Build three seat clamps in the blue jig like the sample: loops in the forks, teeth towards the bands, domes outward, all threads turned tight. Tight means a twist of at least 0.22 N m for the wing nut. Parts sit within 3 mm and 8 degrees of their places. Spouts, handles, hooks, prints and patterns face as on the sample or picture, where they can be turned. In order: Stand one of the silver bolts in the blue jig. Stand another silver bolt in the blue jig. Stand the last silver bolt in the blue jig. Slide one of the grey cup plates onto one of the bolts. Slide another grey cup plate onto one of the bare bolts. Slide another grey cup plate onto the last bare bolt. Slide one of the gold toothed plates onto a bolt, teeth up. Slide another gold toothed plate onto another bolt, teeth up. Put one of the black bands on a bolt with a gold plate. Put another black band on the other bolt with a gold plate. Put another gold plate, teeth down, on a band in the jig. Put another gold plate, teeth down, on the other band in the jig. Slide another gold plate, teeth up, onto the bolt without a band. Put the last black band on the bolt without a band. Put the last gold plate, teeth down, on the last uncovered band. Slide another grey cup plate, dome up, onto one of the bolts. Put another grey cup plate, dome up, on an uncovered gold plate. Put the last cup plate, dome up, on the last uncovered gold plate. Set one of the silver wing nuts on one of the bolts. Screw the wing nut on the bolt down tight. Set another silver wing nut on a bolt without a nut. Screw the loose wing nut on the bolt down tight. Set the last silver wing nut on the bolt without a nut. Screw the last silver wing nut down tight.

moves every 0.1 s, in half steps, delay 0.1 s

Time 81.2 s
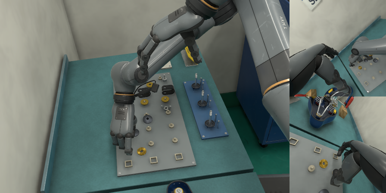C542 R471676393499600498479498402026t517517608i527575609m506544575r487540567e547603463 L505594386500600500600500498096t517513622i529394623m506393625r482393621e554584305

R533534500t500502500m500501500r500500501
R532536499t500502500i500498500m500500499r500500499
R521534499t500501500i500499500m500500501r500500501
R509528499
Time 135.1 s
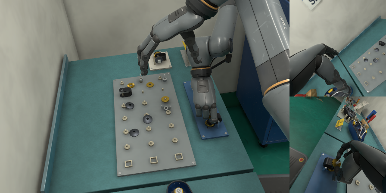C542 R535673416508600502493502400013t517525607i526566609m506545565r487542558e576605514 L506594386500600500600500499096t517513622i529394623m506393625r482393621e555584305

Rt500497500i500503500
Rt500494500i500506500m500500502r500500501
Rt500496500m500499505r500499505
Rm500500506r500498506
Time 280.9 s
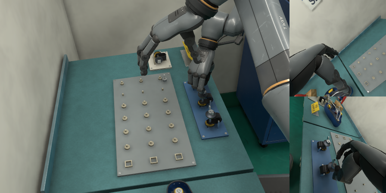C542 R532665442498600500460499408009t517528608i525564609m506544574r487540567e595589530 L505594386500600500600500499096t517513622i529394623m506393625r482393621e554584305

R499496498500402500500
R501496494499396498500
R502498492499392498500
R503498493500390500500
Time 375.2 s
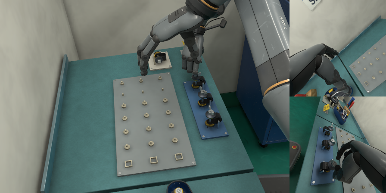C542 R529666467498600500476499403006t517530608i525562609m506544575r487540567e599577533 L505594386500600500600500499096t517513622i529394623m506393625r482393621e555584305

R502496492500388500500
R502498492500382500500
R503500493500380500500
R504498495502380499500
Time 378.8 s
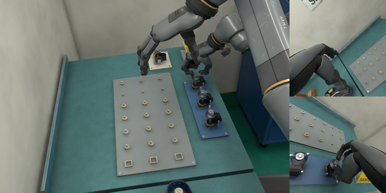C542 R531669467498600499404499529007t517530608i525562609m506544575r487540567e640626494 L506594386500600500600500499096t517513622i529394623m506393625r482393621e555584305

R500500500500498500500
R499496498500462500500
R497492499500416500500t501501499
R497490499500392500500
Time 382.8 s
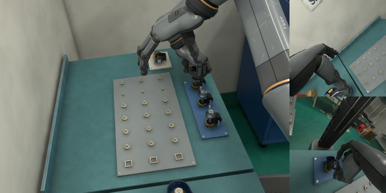C542 R530669465500600499579500438007t516530607i525562609m506544575r487540567e575585524 L505594386500600500600500498096t517513622i529394623m506393625r482393621e555584305

R498500501498546501500t503501500i500499499
R498500501498546501500
R498500501500544500500
R500500500500544500500
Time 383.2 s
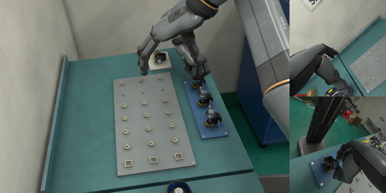C542 R530670466499600499554500416007t516530607i525562609m506544575r487540567e581582527 L506594386500600500600500499096t517513622i529394623m506393625r482393621e555584305

R500500500500546500500
R500500500500546500500t504502500
R500500500499546498500
R499500503497546499500
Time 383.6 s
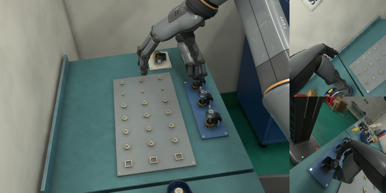C542 R530670466499600499528500404007t516530608i525562609m506544575r487540567e586580530 L505594386500600500600500499096t517513622i529394623m506393625r482393621e555584305

R499500503498544501500t505502500
R500500500500536500500
R500500500500524500500
R500500500500518500500t506502500i500498499e504486502
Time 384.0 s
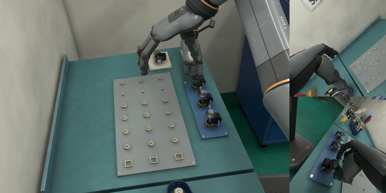C542 R530670466499600499496499400007t516530608i525563609m506544575r487540567e592575532 L506594386500600500600500499096t517513622i529394623m506393625r482393621e555584305

R500500500500518500500
R499500498500518500500
R499500498498516501500t507503500
R500500500498516501500
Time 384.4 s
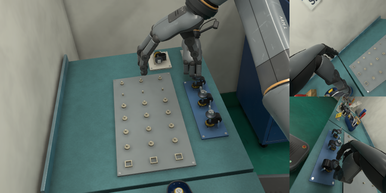C542 R530669466500600499485499401007t515530608i525562609m506544575r487540567e593573533 L505594386500600500600500499096t517513622i529394623m506393625r482393621e555584305

R500502500501518502500t508503499
R500502500500518500500t508503499
R500502500500518500500
R500500500500496500500t509503499
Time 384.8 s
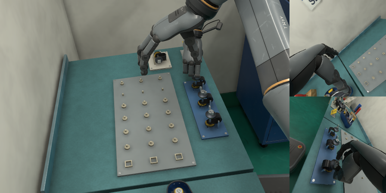C542 R530670467499600498474498403007t515530608i525562609m506544575r487540567e594572533 L506594386500600500600500499096t517513622i529394623m506393625r482393621e555584305

Rt509504499
hold
Ri500498499
R499500498501504502500
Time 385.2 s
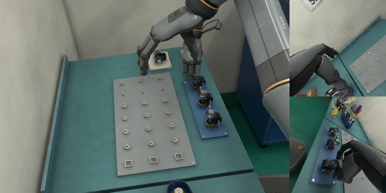C542 R529670467499600499478498402007t517530608i525563609m506544575r487540567e594572533 L505594386500600500600500499096t517513622i529394623m506393625r482393621e555584305

R499500498501498502500t508500499i500502499
R499500498501476502500t509493500i501508499
R500500496500454500500t509487501i501515499
R500498496500444500500t507488499i501516499
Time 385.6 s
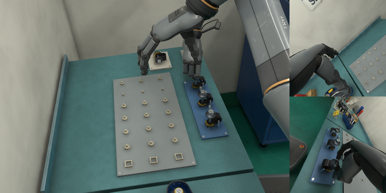C542 R529670466498600499491499400013t521526608i526568608m506544575r487540567e591575532 L505594386500600500600500499096t517513622i529394623m506393625r482393621e555584305

R501492497500450500500t501489500
R501476502500470500500t494496500i500501501
R498460501t492499500
R489446493500506500500i500497501
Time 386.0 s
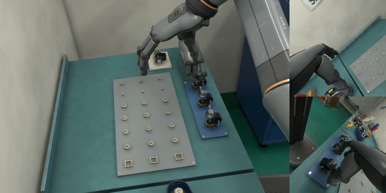C542 R529668466499600499519499402031t523515608i527580608m506544575r487540567e588577531 L505594386500600500600500499096t517513622i529394623m506393625r482393621e555584305

R476440480500516500500t497501500
R452442461500526500500
R434448447500532500500
R428452441500534500500e456504483
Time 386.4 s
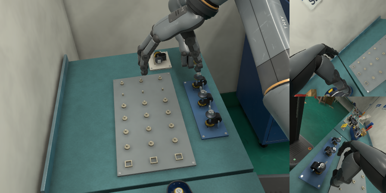C542 R522654460498600499506499400028t517516608i527577609m506544575r487540567e585574530 L506594386500600500600500499096t517513622i529394623m506393625r482393621e555584305

R434456447500530500500
R448464459500520500500
R467476474500512500500
R485488488
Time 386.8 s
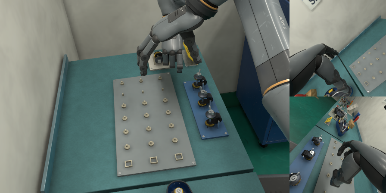C542 R510646451499600499489499401028t517516608i527577609m506544575r487540567e579574528 L505594386500600500600500499096t517513622i529394623m506393625r482393621e555584305

hold
R500500500
hold
R503502501t500504500i500497500
R512512511t500509500i499491500
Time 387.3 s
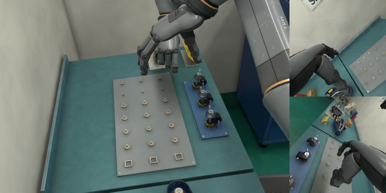C542 R508645449499600499486499401028t517516608i527577609m506544575r487540567e577575527 L505594386500600500600500499096t517513622i529394623m506393625r482393621e555584305

R522524524t500507500i500496500
R533536538t501505499i500496499m500500499r500500499
R544546548t500498499i500498500m500500501r500500501
R547550553t500499500i500496501r500500501
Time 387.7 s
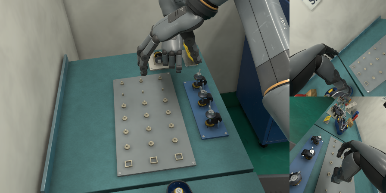C542 R513651455499600499486499401016t518524607i526570608m506544574r487540566e584573530 L505594386500600500600500499096t517513622i529394623m506393625r482393621e555584305

R547548548t500501500i500496500m500500501
R535536537t500503500i500496500
R522524524t500504500i500498500
R510512512500500500500t500505499i500495498m500500499r500500499
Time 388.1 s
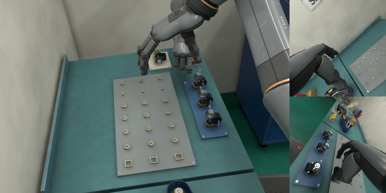C542 R522659464498600499486499401014t518524607i526566609m506544575r487540567e590572532 L506594386500600500600500498096t517513622i529394623m506393625r482393621e555584305

Rt501512496i499489494m500500497r500500497
Rt500499500i500499500m500500499r500500499
Rt499497502i500505503m500500501r500500501
R502500499500494500500t499495502
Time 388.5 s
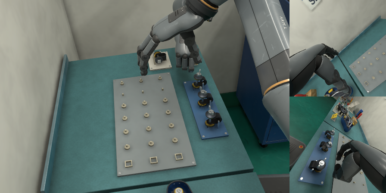C542 R523661465498600499486499401002t518532605i525558605m506544573r487540565e591572532 L505594386500600500600500499096t517513622i529394623m506393625r482393621e555584305

R512504500500466500500
R522506501500438500500
R526508500500420500500
R525508498500414500500e457530480
